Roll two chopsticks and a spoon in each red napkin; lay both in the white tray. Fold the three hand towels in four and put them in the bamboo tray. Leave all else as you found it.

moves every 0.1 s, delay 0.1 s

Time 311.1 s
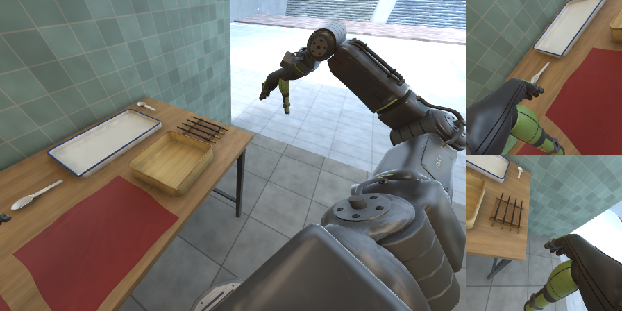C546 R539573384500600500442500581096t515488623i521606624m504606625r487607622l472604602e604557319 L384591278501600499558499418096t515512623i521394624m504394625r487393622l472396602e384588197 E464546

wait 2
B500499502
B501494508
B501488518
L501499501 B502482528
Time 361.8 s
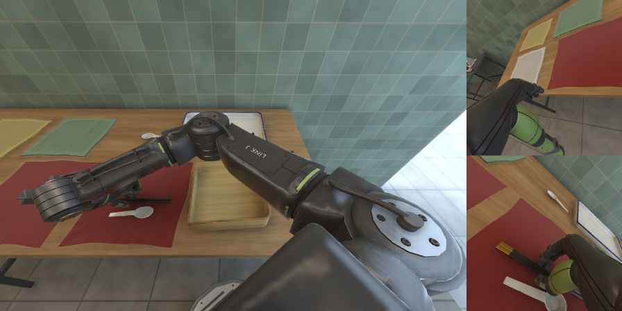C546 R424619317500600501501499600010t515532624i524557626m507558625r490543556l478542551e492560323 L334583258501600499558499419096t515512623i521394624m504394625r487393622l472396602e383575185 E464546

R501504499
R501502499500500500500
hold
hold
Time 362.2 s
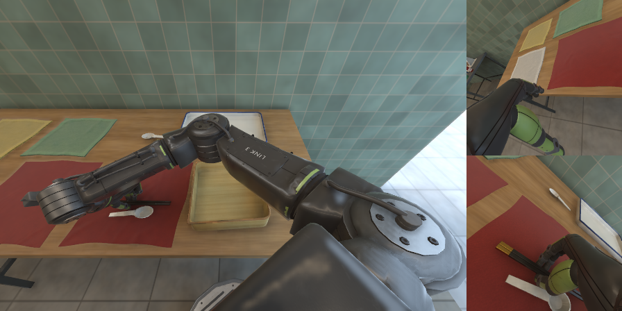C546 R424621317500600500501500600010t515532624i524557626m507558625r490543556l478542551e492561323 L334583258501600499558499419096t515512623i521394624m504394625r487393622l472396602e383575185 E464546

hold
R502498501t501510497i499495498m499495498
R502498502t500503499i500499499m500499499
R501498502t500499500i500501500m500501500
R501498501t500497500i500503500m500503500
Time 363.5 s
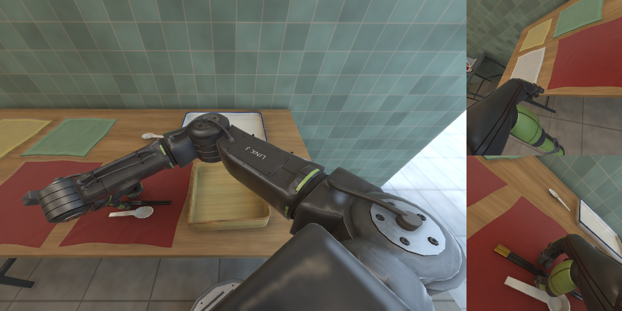C546 R424621318500600500501500600019t515529625i524564625m506564625r490540563l478540556e493561324 L334583258501600499558499419096t515512623i521394624m504394625r487393622l472396602e383575185 E464546

R502490500r500500502
R502487500r500500502l500500502
R502485500
R501485500r500500501l501500501
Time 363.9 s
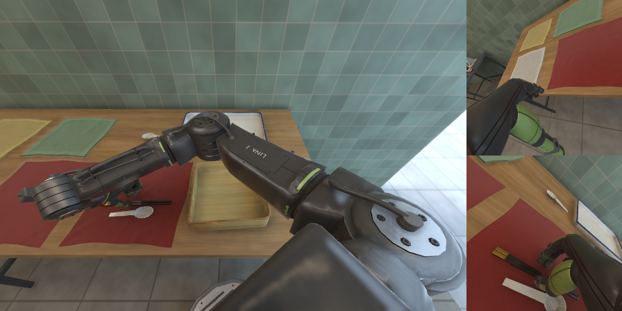C546 R424617318500600500501500600019t515530625i524564625m506564625r490540565l478540558e493560324 L334583258501600499558499419096t515512623i521394624m504394625r487393622l472396602e383575185 E464546

R501485500l501499501
R501486500
R502488500
R502493500
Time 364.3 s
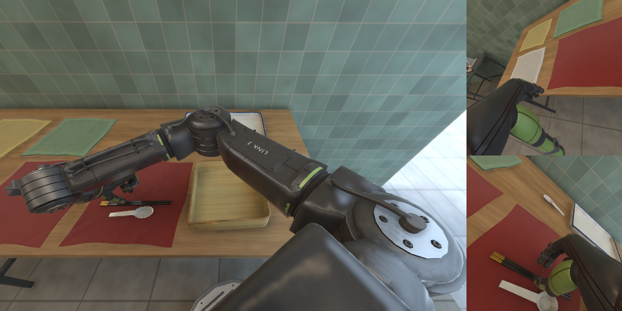C546 R424611318500600500501500600019t515530625i524564625m506564625r490540566l479539560e493557324 L334583258501600499558499419096t515512623i521394624m504394625r487393622l472396602e383575185 E464546

hold
hold
R501497500 L501496500
R501491500e498490498 L502491500e500493501
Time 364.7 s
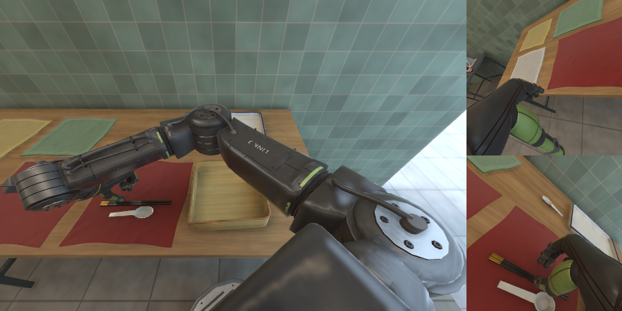C546 R424610318500600500501500600019t515530625i524564625m506564625r490540566l479539560e493556324 L333583258501600499558499419096t515512623i521394624m504394625r487393622l472396602e383575185 E464546

R501483500e498481498 L502483500e500484500
R501477499e498478498 L501476499e500479500
R502473499e498477499 L501472499e499477502
R502475500e499478499 L502475500e499478502
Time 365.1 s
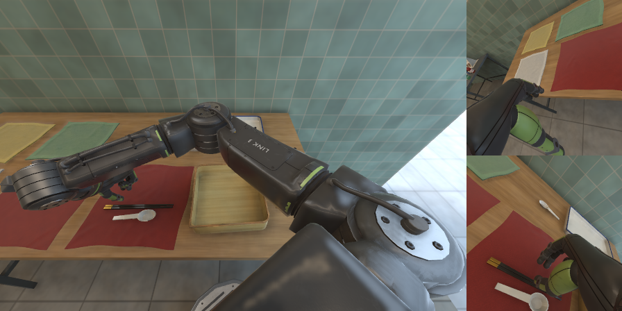C546 R424608318500600500501500600019t515530625i524564625m506564625r490540566l479539560e493554324 L333582257500600499558499419096t515512623i521394624m504394625r487393622l472396602e382575185 E464546

R502478500e499480499 L502478500e500480501
R501480500e498480498 L502479500e500480500
R501480500e498480498 L501479500e500481500
R502481499e498482498 L501480499e500482501
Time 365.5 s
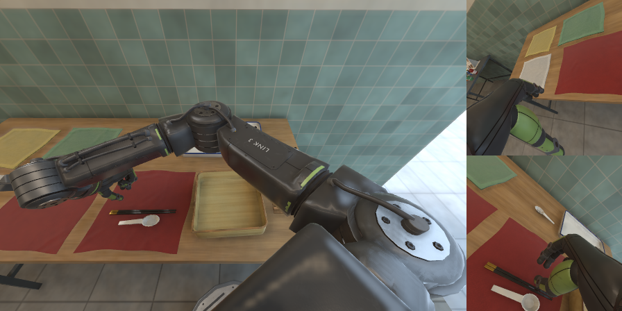C546 R424608318500600500501500600019t515530625i524564625m506564625r490540566l479539560e493554324 L334581258500600499558499419096t515512623i521394624m504394625r487393622l472396602e382574185 E464546

R502481499e498483498 L502482499e501482500
R501486500e498485498 L502487500e501484498
L502494500
hold
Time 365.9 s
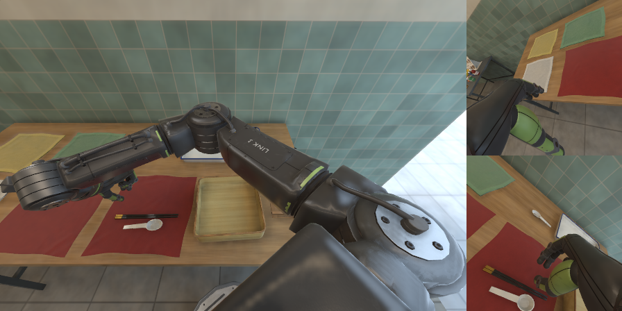C546 R424609318500600500501500600019t515530625i524564625m506564625r490540566l479539560e493555324 L334583257501600499558499419096t515512623i521394624m504394625r487393622l472396602e383575185 E464546

hold
hold
hold
R502498500 E503501
E522507
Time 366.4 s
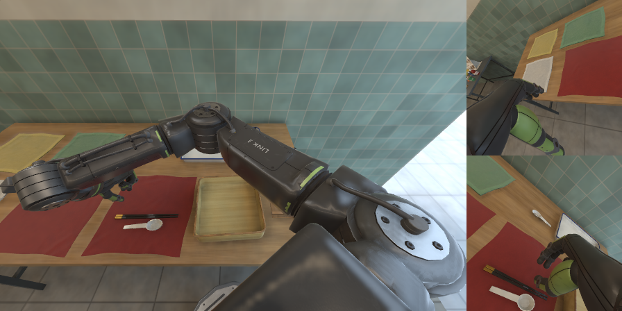C546 R424609318500600500501500600019t515530625i524564625m506564625r490540566l479539560e493555324 L334583258501600499558499419096t515512623i521394624m504394625r487393622l472396602e383575185 E464546

E552517
E584527
E605534
E607535
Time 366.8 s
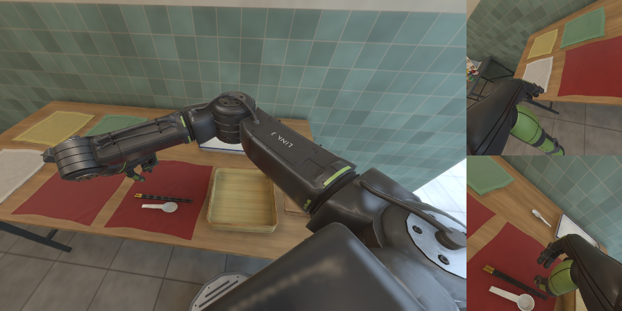C549 R441608331500600500519500598019t515530625i524564625m506564625r490540566l479539560e510554325 L341582288500600499542499409096t515512623i521394624m504394625r487393622l472396602e377574208 E475549

E589529
E556518
hold
hold
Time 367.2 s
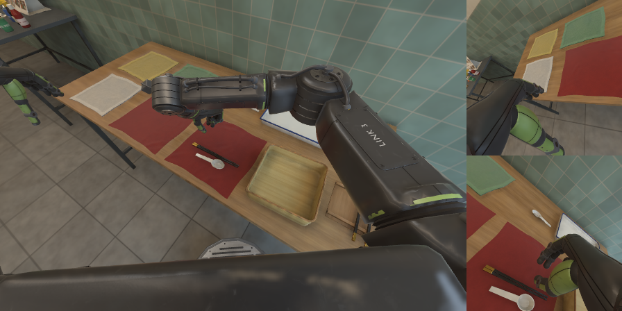C557 R486606349500600500557500582019t515530625i524564625m506564625r490540566l479539560e547551317 L377579349500600499503499400096t515512623i521394624m504394625r487393622l472396602e378571261 E498557

hold
L501498499
hold
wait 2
B500504496
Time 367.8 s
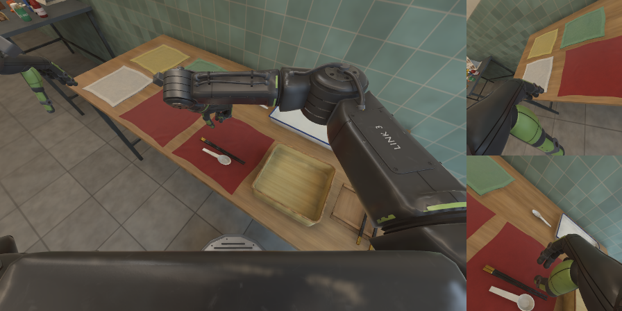C557 R490606350500600500559500580019t515530625i524564625m506564625r490540566l479539560e550551315 L382579354500600499500499400096t515512623i521394624m504394625r487393622l472396602e379571266 E500557

B501511488
B502519479
B503526471
B503533463
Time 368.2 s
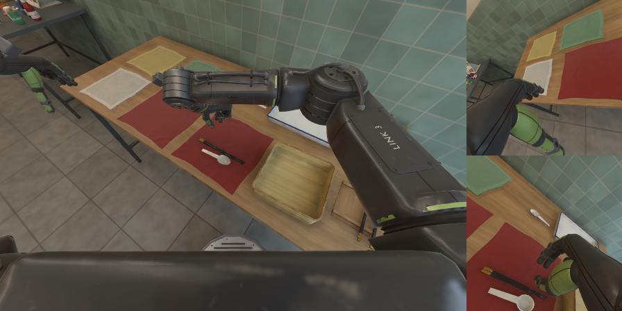C557 R490605350500600500559500580019t515530625i524564625m506564625r490540566l479539560e548551315 L381579354500600499500499400096t515512623i521394624m504394625r487393622l472396602e377571268 E500557

B504539456
B505544451
B506548447
B507551443
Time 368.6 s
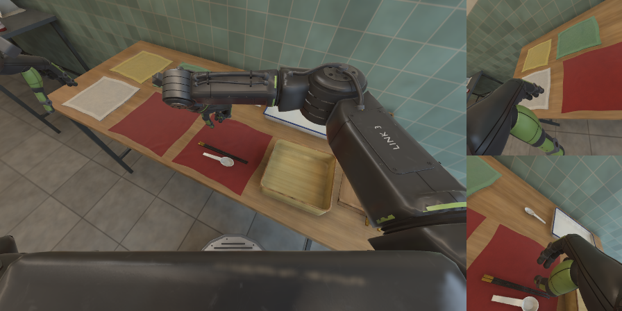C557 R490605350500600500559500580019t515530625i524564625m506564625r490540566l479539560e549551316 L381579354500600499500499400096t515512623i521394624m504394625r487393622l472396602e379571267 E500557

B507553440
B507554439
B507554439
B507553440
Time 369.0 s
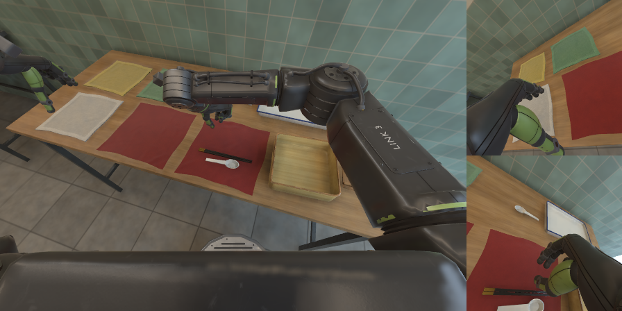C557 R490606350500600500559500580019t515530625i524564625m506564625r490540566l479539560e550551315 L381579354500600499500499400096t515512623i521394624m504394625r487393622l472396602e379571267 E500557

B507551443
B506548447
B505543452
B504537458
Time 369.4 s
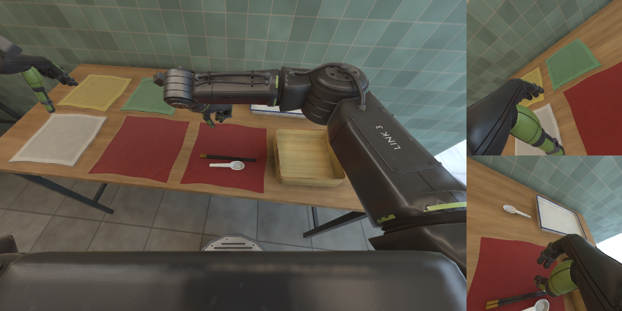C557 R491606350500600500559500580019t515530625i524564625m506564625r490540566l479539560e551551315 L382579354500600499500499400096t515512623i521394624m504394625r487393622l472396602e380571267 E500557

B504531465
B503525472
B501518480
B500510489
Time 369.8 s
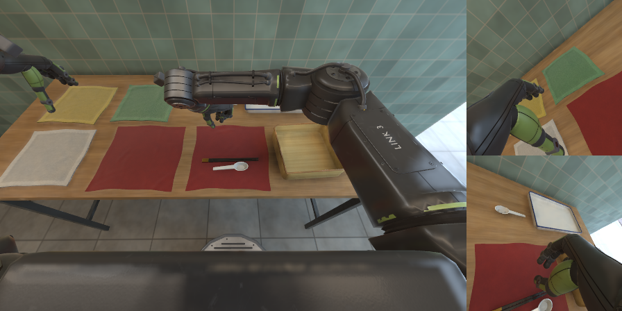C557 R491605350500600500559500580019t515530625i524564625m506564625r490540566l479539560e551551315 L382579354500600499500499400096t515512623i521394624m504394625r487393622l472396602e380571266 E500557

hold
hold
hold
hold
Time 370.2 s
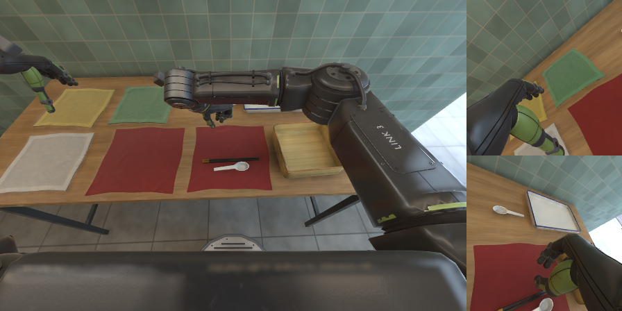C557 R491605350500600500559500580019t515530625i524564625m506564625r490540566l479539560e550551315 L382579354500600499500499400096t515512623i521394624m504394625r487393622l472396602e379571266 E500557

hold
hold
hold
hold
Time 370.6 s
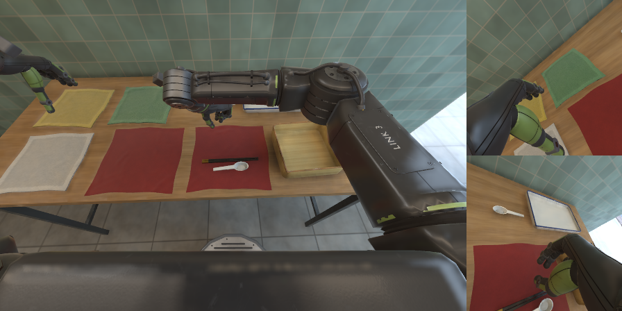C557 R490606350500600500559500580019t515530625i524564625m506564625r490540566l479539560e550551315 L381579354500600499500499400096t515512623i521394624m504394625r487393622l472396602e379571266 E500557

hold
hold
Li501500500r500505501
Lm501500500r500528499l501515506
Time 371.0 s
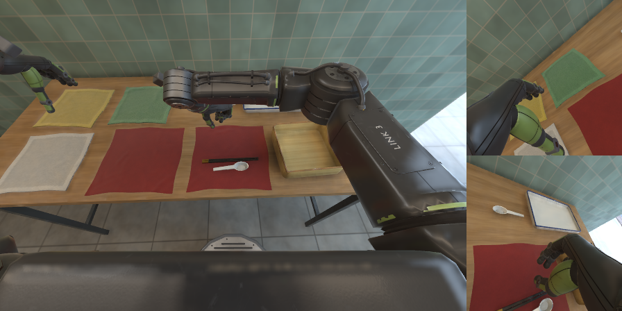C557 R490605350500600500559500580019t515530625i524564625m506564625r490540566l479539560e550551315 L382579354500600499500499400096t515512623i521394624m504394625r487393622l472396602e379571266 E500557

Li502500500m502500500r501559478l505546502
Lr502557452l507562477
Lr503531449l505544453
Ll502515461
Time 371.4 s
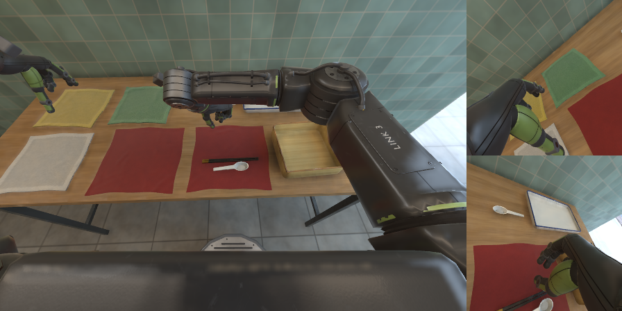C557 R490605350500600500559500580019t515530625i524564625m506564625r490540566l479539560e550551315 L382579354500600499500499400096t515512623i523395624m506394625r490459586l478456592e379571266 E500557

Lr500500490l500500480
hold
R503500498500499500500t500492500i500509500m500509500 L505501497t500491501i500512501m500509500r500500499l501500497
R509501496500496500500 L515506494500500499500t500488501i500515501m500512500
